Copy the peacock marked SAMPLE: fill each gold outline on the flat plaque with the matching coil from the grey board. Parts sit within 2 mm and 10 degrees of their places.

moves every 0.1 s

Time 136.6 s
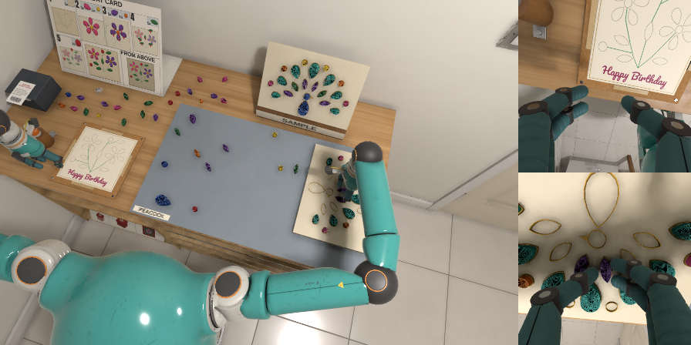C567 R574740341500600500511500599014t500484646i512515647m488515646e570685266 L349724353500600500599500486040t500529645i512472647m488472647e301684299

R500490500
hold
hold
hold
R492496500t500492500i500508500m500508501
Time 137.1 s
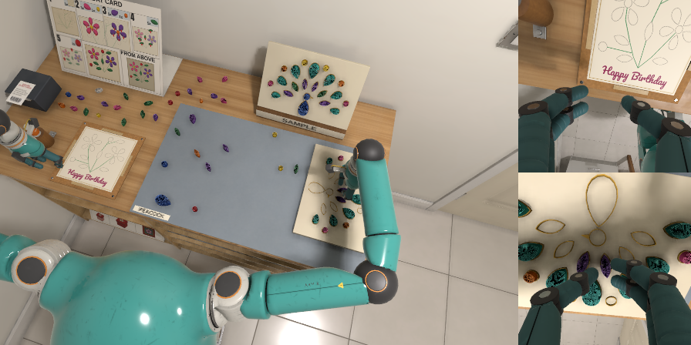C567 R574737341500600500511500599014t500484646i512515647m488515646e570685266 L349724353500600500599500486040t500529645i512472647m488472647e301684299

R483493499500501500500t500484500i500516500m500516501
R470494498499502500500
R459497498499503500500m500510500
R449499498500503500500
R441500497500503500500
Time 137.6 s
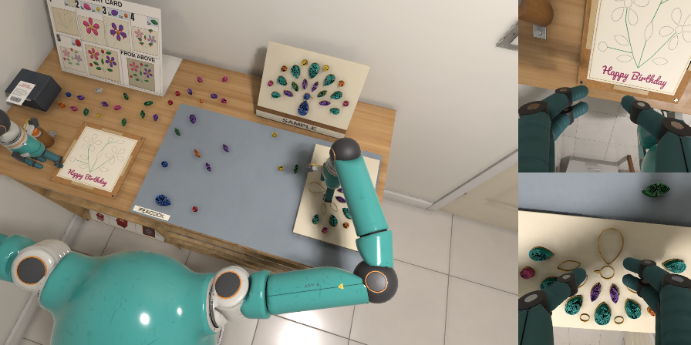C567 R556735340500600500515500599045t500468646i512531647m488530647e570685267 L349724353500600500599500486040t500529645i512472647m488472647e301684299

R437500497500503500500
R438500497500503500500
R439500497500503501500e496502527
R439500497499504501500e493499533
R438500497500504501500
